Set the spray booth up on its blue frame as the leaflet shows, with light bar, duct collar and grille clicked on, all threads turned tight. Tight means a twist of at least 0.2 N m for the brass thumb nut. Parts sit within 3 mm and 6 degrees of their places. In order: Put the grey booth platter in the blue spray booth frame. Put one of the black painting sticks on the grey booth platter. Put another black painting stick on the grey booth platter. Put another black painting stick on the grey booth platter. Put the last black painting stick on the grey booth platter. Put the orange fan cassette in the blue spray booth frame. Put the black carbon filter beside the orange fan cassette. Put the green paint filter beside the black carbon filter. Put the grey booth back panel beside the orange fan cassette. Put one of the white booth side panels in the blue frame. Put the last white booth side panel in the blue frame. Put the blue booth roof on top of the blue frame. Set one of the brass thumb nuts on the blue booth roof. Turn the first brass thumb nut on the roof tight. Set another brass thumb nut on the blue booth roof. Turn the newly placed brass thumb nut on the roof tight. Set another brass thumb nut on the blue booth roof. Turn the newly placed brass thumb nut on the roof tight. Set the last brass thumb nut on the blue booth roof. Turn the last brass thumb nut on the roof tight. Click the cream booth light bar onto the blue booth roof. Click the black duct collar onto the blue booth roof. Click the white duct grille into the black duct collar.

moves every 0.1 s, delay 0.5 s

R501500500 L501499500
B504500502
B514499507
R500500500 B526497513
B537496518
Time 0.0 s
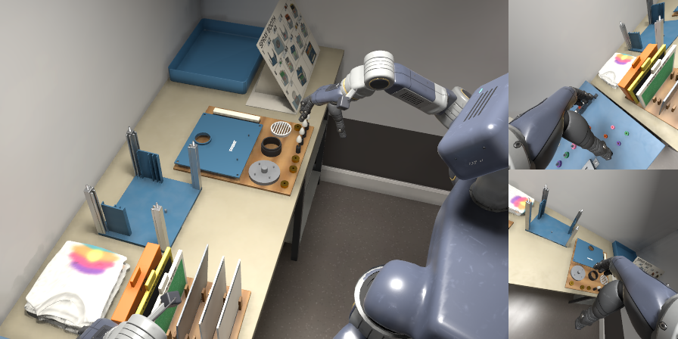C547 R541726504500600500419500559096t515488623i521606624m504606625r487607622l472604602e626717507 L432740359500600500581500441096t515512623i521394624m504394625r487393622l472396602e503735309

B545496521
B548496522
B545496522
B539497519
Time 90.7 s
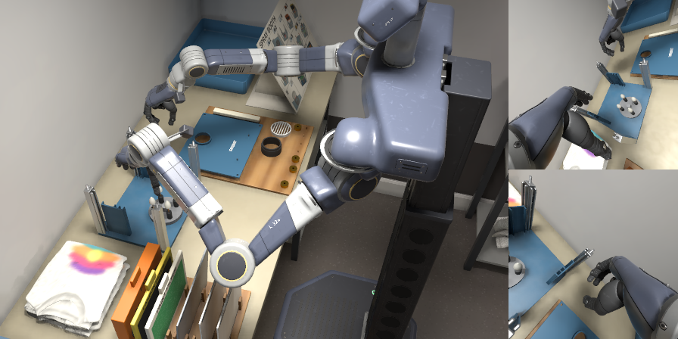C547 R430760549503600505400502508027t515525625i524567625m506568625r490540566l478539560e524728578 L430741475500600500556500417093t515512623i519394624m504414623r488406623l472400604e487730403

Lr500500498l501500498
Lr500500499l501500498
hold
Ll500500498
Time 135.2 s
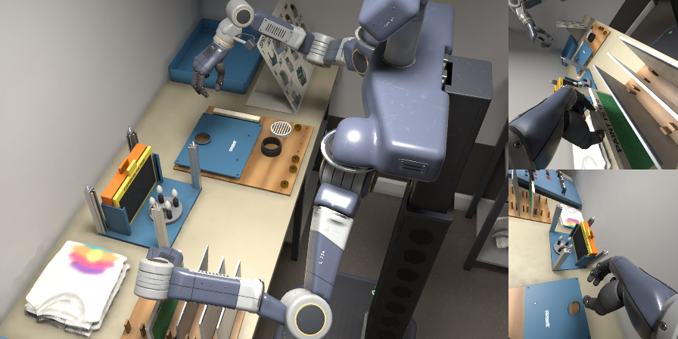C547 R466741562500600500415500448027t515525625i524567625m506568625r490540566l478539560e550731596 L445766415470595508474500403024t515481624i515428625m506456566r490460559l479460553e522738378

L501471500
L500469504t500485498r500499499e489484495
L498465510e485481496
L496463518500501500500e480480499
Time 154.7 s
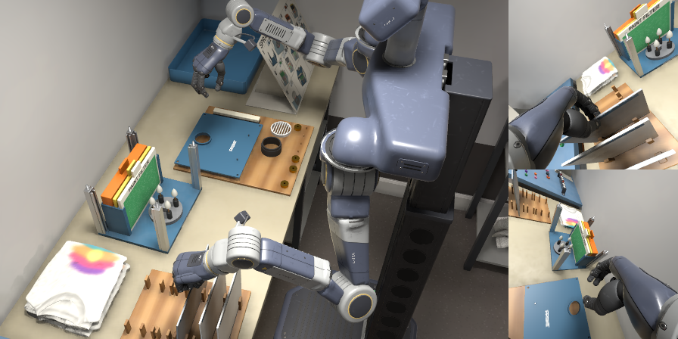C547 R466741562500600500415500448027t515525625i524567625m506568625r490540566l478539560e549731595 L462765414494600502597506475000t515460624i523446625m507446626r490460563l479461557e550763403

L501481500e484498493
L501476500e482495489
L501472500t501486495r499499499l500499499e481490483
L502470500e482486477
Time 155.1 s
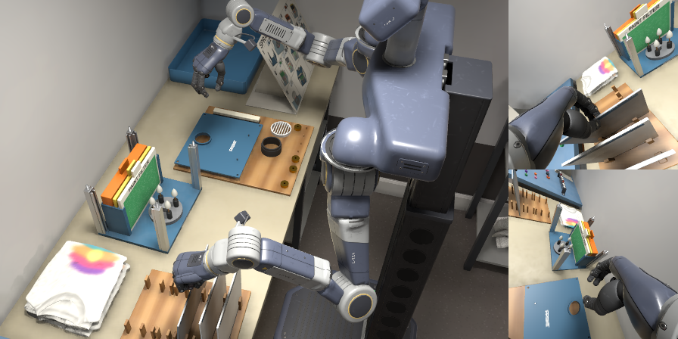C547 R466741562500600500415500448027t515525625i524567625m506568625r490540566l478539560e550731595 L462765414494600502597506475000t515461624i523446625m506446625r490460559l479461554e550763402

L500469503e479481472
L495467509m499506497r500498499l500499499e475474468
L490465516e466469470
L485464523e457466476
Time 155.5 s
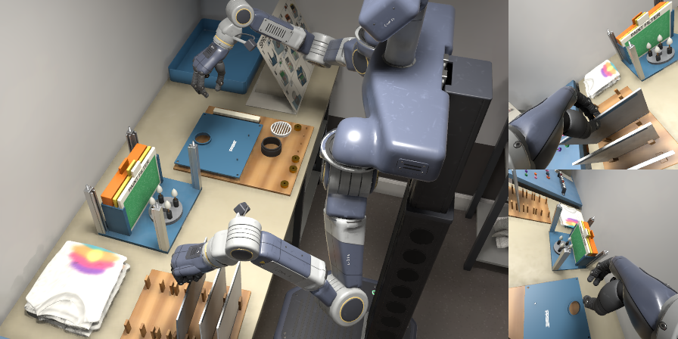C547 R466741562500600500415500448027t515525625i524567625m506568625r490540566l478539560e549730595 L462755414494600502597506475000t515461624i523446625m506447625r490459557l479460552e543760398

L482463529500501500500
L481462530e452457486
L481462530e456452489
L482462530e459450495
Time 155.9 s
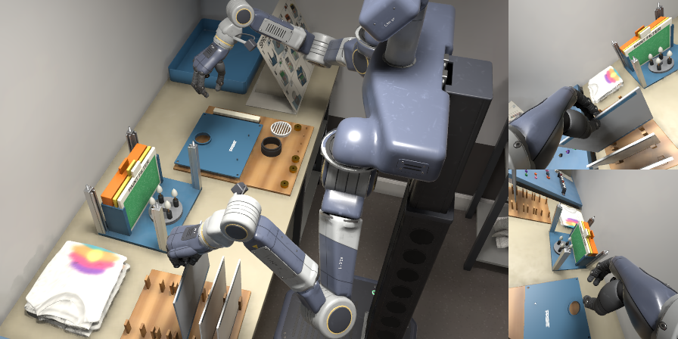C547 R466741561500600500415500448027t515525625i524567625m506568625r490540566l478539560e550731595 L459740418494600502597506475000t515460624i523446626m506447625r490457556l478459551e531749385

L482462531500501501500e461452502
L481463531e466450505
L480467533e469455511
L478472536501501500500e468466522
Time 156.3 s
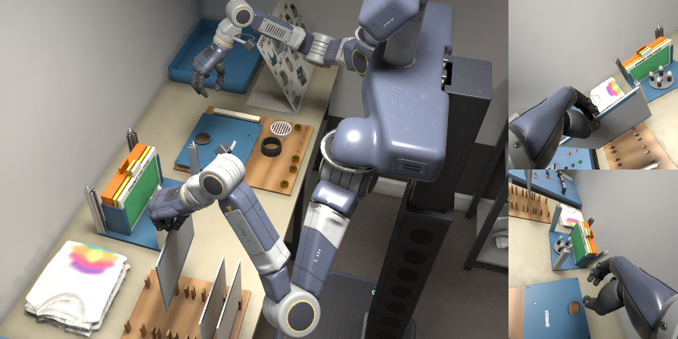C547 R466741562500600500415500448027t515525625i524567625m506568625r490540566l478539560e549731596 L450724431494600502596506474000t515460624i523446626m506447625r490457556l478459551e510730379

L476479539e469473529
L474486541
L473492542500501501500
L473497542
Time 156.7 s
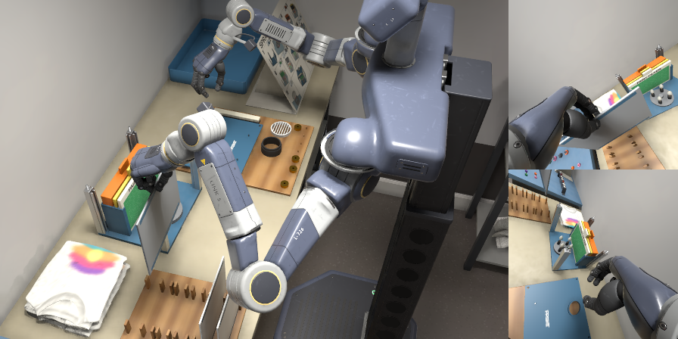C547 R466741562500600500415500448027t515525625i524567625m506568625r490540566l478539560e549731596 L441709445494600501596506473000t515460624i523446626m506447625r490457556l478459551e495708381

L473499542
L473501542500501501500t500486495i499507497l500499500
L473502542
L473504542
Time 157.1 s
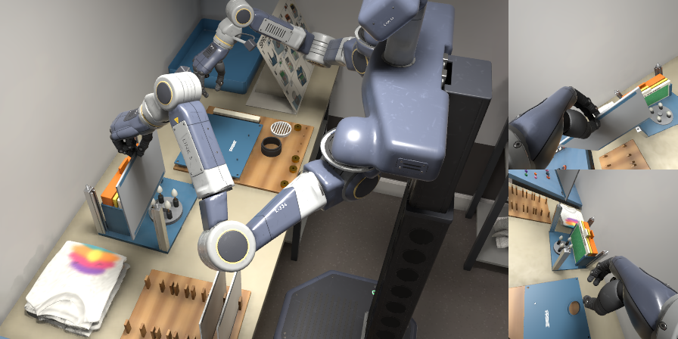C547 R466741562500600500415500448027t515525625i524567625m506568625r490540566l478539560e550731595 L430702463495600502596505472000t515460624i523446626m506447625r490457556l478459551e482698396

L473505542500501501500
L473505542
L473505541500501502500
L475505539
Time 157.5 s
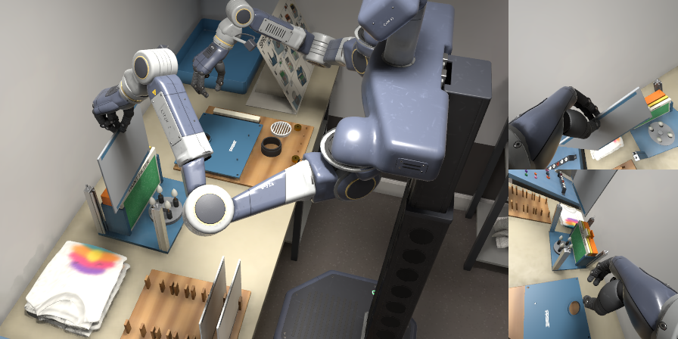C547 R466741562500600500415500448027t515525625i524567625m506568625r490540566l478539560e550731595 L417703482495600502595505471000t514460624i523446625m506446625r490457556l478458551e474694413

L479506532501501501500
L485509523
L491514513
L496521504
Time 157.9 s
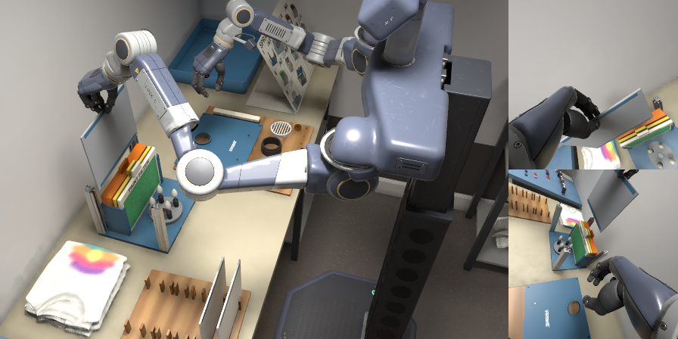C547 R466741562500600500415500448027t515525625i524567625m506568625r490540566l478539560e550731596 L405705502495600502595506469000t514460624i523446625m506446625r490457556l478458551e471691433

L499522499
L500517497
L501510498
L502505498
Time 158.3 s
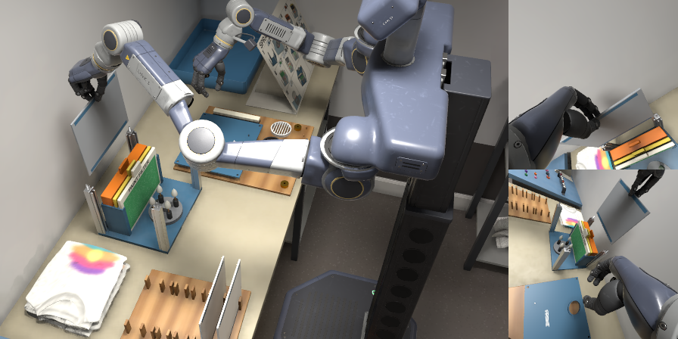C547 R466741562500600500415500448027t515525625i524567625m506568625r490540566l478539560e550731596 L397709514495600502595506469000t514460624i523446625m506446625r490457556l478458551e472689447

L502502499
hold
hold
hold
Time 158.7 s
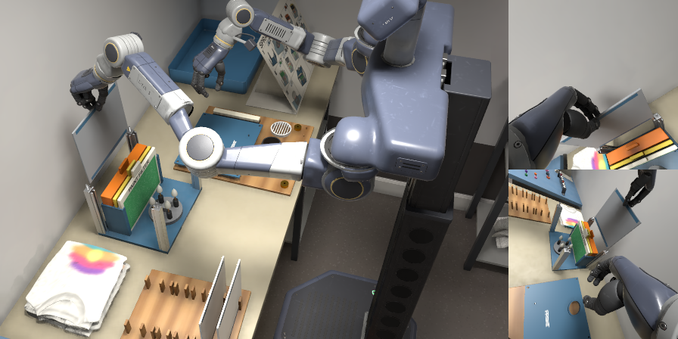C547 R466741562500600500415500448027t515525625i524567625m506568625r490540566l478539560e550731596 L397717514494600503595506469000t514460624i523446625m506446625r490457556l478458551e472694446

hold
hold
hold
hold
